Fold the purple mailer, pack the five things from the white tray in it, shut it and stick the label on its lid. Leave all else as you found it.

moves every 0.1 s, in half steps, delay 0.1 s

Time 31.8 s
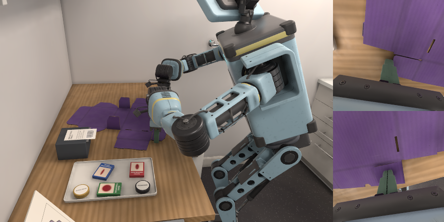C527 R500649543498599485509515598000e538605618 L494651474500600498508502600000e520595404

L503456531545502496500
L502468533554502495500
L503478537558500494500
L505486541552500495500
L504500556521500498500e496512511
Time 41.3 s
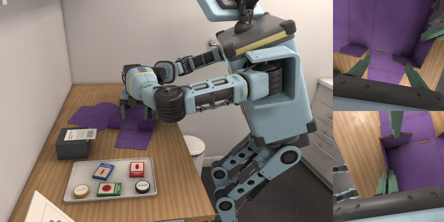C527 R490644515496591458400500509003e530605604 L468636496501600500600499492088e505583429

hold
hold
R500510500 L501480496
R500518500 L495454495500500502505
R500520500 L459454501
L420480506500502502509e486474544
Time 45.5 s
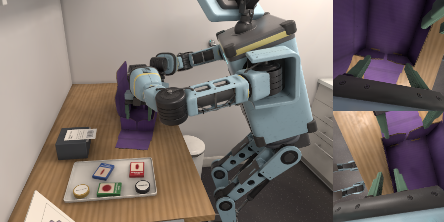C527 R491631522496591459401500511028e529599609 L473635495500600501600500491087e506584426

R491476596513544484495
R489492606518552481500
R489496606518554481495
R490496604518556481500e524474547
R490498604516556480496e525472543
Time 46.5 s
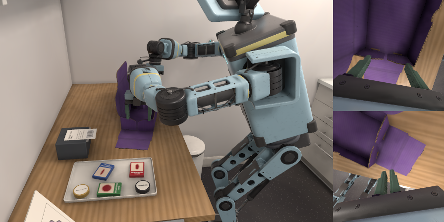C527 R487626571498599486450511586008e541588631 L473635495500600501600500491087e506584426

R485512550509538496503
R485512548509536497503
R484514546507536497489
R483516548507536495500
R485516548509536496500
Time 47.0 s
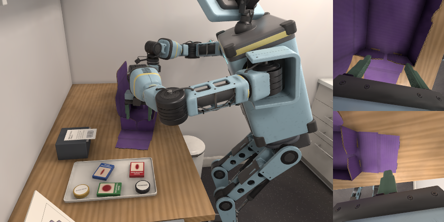C527 R484629584498600494484506598000e544588634 L473635495500600501600500491087e506584426

R488526547509534496500
R489540539507530497500
R491560525504518499500
R494570513502508498500e508518499
R497550504
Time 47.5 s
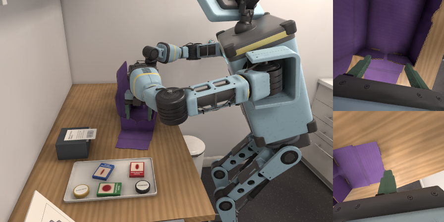C527 R482640594500600500509500600000e546590634 L473635495500600501600500491087e506584426

hold
hold
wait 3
R496504501
R494504501
hold
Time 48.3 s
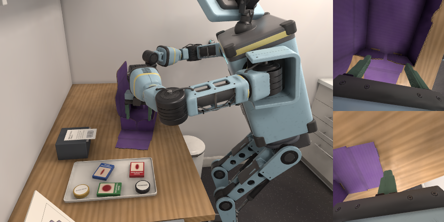C527 R481644595500600500509500600000e546591634 L473635495500600501600500491087e506584426

hold
hold
R496524499500498500500
R496544497
R498544498500498500500
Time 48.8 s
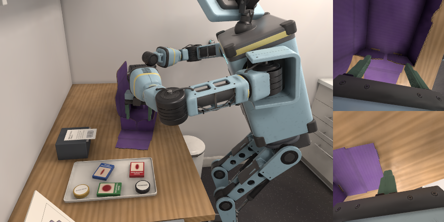C527 R481645594500600500508500600000e546592634 L473635495500600501600500491087e506584426

R497528495
R497514491
R497508485
R496508479
R496508477 L500530498498500500500
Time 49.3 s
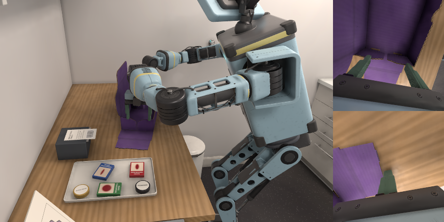C527 R481651593500600501508499600000e546595633 L473635495500600501600500491087e506584426

R497508483
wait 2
R499502486 L500532498
R499492486494498499500 L500534498
R498472479484498501500
R495454471471498501500
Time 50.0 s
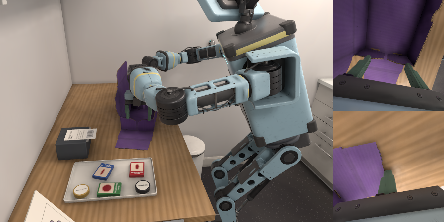C527 R481651592500600501508499600000e545595632 L473635495500600501600500491087e506584426

R495450459463498502500
R493458446463500502500
R493478426467500502500
R491506413473498501500e489518484
R494538444488498500500
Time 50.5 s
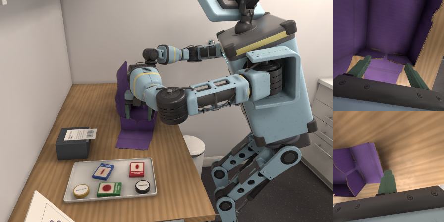C527 R480639583498597475508525596000e547594634 L473635495500600501600500491087e506584426

R497556481500500500500
R497534491490500500500
R497498485473500501500
R495476481465500502500
R496468477465500502500
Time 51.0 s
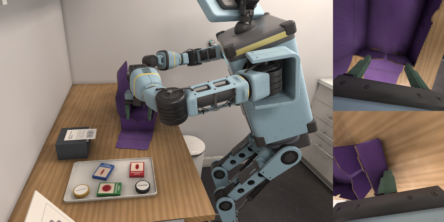C527 R479645575497593462507538592000e548599632 L473635495500600501600500491087e506584426

R496470475465500502500
R496476475469500503540
R497486485480500500540
R497496493492500499540
R497502495498500500537
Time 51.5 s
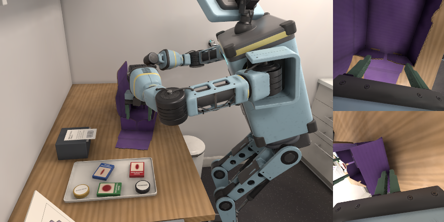C527 R479638570495579439506561579015e551601634 L473635495500600501600500491087e506584426

hold
hold
R497504495498500500500
R494500475491502504500
R490494452484508509500
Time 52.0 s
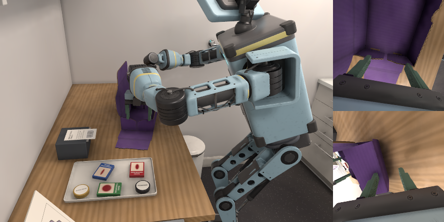C527 R479638569495578438506562578052e551601633 L473635495500600501600500491087e506584426

R486490441486510512500
R484488442492512513500e499508494
R483488446506514513500
R485494450520514512491
R486500467528512513500
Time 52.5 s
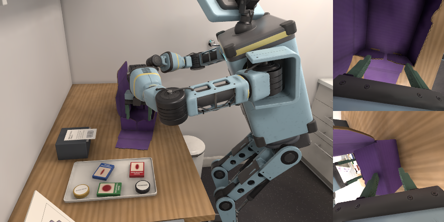C527 R477634556481572433505569572052e552604632 L473635495500600501600500491087e506584426

R488508486534512512488
R490512498537510511500
R489512502537508511497
R489514502537506511500
R489516502537506509500
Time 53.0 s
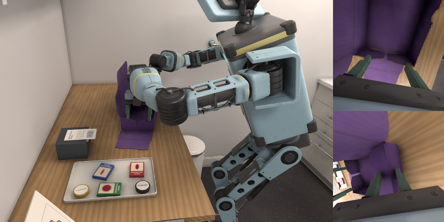C527 R475635552467585459507545589036e545601628 L473635495500600501600500491087e506584426

R489516502537504509500
R491516503533504510497
R494512501521502506500
hold
R496506501
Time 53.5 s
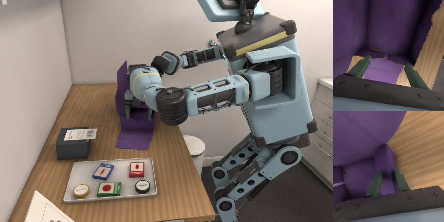C527 R473637552458590486508518598033e538600622 L473635495500600501600500491087e506584426

hold
hold
R494512501511500508500
R489516502522502516500
R488518500525502521500
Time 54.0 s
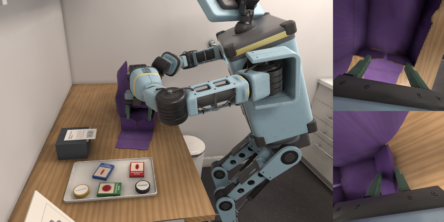C527 R473639552454588492507513599033e538600621 L473635495500600501600500491087e506584426

R487520502523502520500
R491528503514502511500
R495534503506500503500
R496536501e504508499
R498536502500500498489
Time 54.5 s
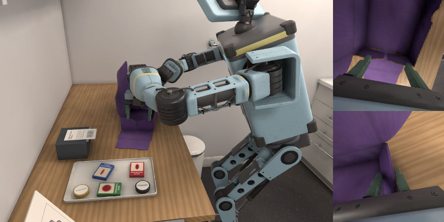C527 R471644552444583504507501600033e537603618 L473635495500600501600500491087e506584426

R499524506
R498514512502500498483
R499512514
R498512512500498500491
R498512510500500500492
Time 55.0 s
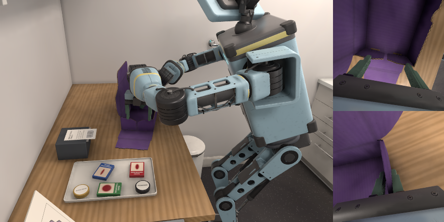C527 R471647554444583504508500600013e538603618 L473635495500600501600500491087e506584426

R499510506500500500494
R499510504500500498495
R497510504
hold
hold
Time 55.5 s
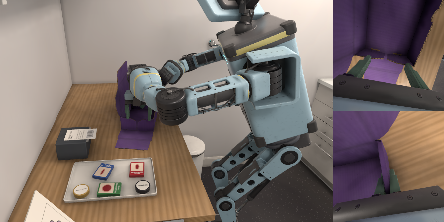C527 R471647554444583504508500600008e538603619 L473635495500600501600500491087e506584426

hold
hold
R497514504500500498514
R499520504
R497526504500500500494
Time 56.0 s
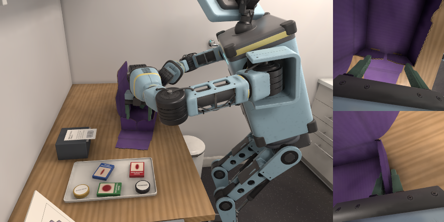C527 R471647555444583505508500600022e538603619 L473635495500600501600500491087e506584426

R497532504500500500500
R497538504
R499544506502500500497
hold
hold
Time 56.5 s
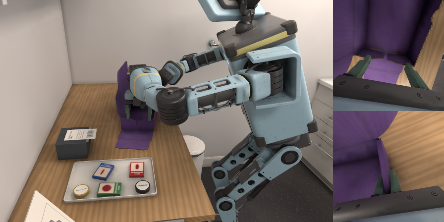C527 R471648554444583504508501600010e539604619 L473635495500600501600500491087e506584426

hold
R497546506
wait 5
R497536504
R497524504
R497512504
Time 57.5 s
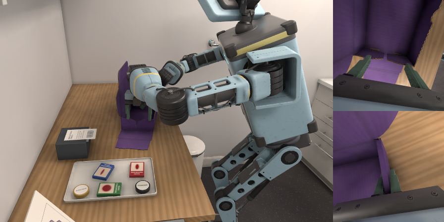C527 R471648554445583504508501600010e539604619 L473635495501600501600499491087e506584426

R497502504502500500504e499494504
R498500502
hold
hold
R498504502500498502496
hold
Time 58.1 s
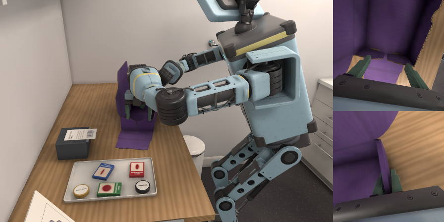C527 R471648555445583505508500600014e538603619 L473635495500600501600500491087e506584426

R498506502500500500500
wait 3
R498512502
R498518502
R498524502
R498528502
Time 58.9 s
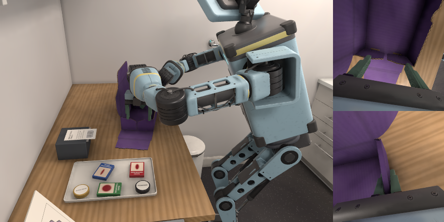C527 R471648554445583504508500600010e538604619 L473635495500600501600500491087e506584426

R498532502
R497536504
R497536504
hold
hold
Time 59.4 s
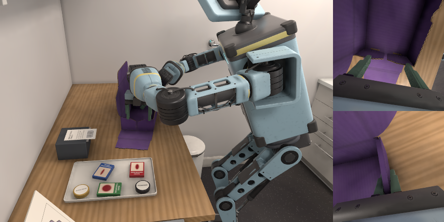C527 R472649554446584504508501600010e539604619 L473635495500600501600500491087e506584426

L503500496498498502500
L508470491498492502485
L505456472500470502500
L503464452500446502474e510480455
L502484441498432500500e517488448
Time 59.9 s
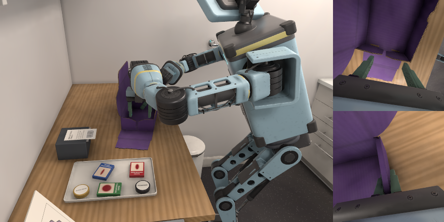C527 R472649554447585504508500600010e538604619 L474631494500600501600500497074e506582423

L501496439498428498485e521498449
L496502440500430498500e523504451
L496508444500434498490e522506455
L493510450500442500500
L492512456500448500492
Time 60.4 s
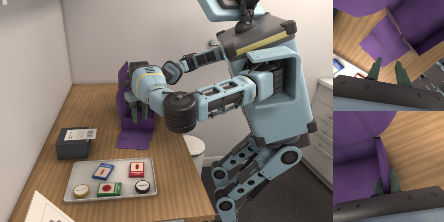C527 R472649554447585504508500600010e538604619 L476627476500600500579500561033e512581410

L489514459500452498500
L489518461500454498494
L486518463500458500500
L488518467500462500494
L487518469498464498500
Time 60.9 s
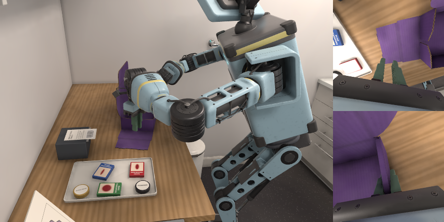C527 R472649554447585504508500600010e538604619 L474630466500600500548500588019e516583402

L487518469498464498495
L487522469500464500500
L488532474500466500495e513504484
L491548484500476500500
L495558495500488500500
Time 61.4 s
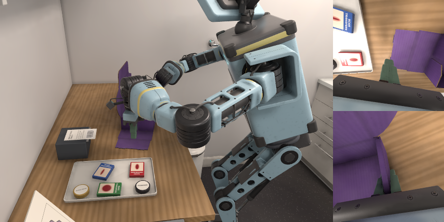C527 R472649554447585504508500600010e538604619 L471636457500600500513500599000e520585398

L498542500
hold
hold
hold
L496504501
L496516499
